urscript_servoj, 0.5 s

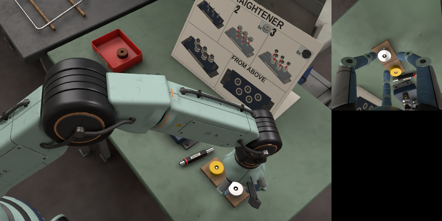R joints 36 40 77 6 57 -150, 468 -351 67, 0 1 -100, -34 94 1, 53, tips 0 -35 147, 30 18 146, -30 18 146. Torso joints 267. Base. Camera 108 -456 876, 41 40 -82, 70 -72 -1
servoj([0.6322, 0.7040, 1.3370, 0.1103, 0.9920, -2.6099])
rq_move(159)
set_thumb([0.000, -0.035, 0.147])
set_index([0.030, 0.018, 0.146])
set_middle([-0.030, 0.018, 0.146])
set_torso([0.267])
set_base([0.000, 0.000, 0.0000])

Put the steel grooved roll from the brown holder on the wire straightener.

servoj([0.6300, 0.7169, 1.3357, 0.1072, 0.9765, -2.6068])
